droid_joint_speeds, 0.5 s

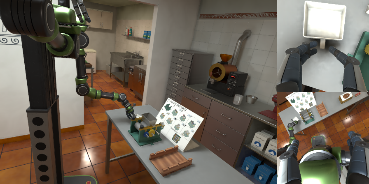R joints 90 101 135 -21 81 -12, 181 -247 1694, 43 0 -90, -2 -100 -1, 126, tips 0 -75 146, 12 74 147, -12 74 147. L joints 11 -4 84 37 -48 90, 533 278 888, 33 23 -92, 59 -81 1, 30, tips 0 24 145, 12 -23 146, -12 -22 146. Torso joints 823. Base. Camera 285 -1094 1666, 19 92 -34, 98 -16 10

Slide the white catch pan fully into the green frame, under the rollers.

[0.00, 0.00, 0.00, 0.00, 0.00, 0.00, 0.00, 0.000, 0.000, 0.000, 0.000, 0.000, 0.000, 0.000, 0.000, 0.000, 0.01, 0.06, -0.17, 0.08, 0.08, -0.11, 0.82, 0.000, -0.007, 0.000, 0.000, 0.009, 0.000, 0.000, 0.009, 0.000, 0.000, 0.000, 0.000, 0.000]
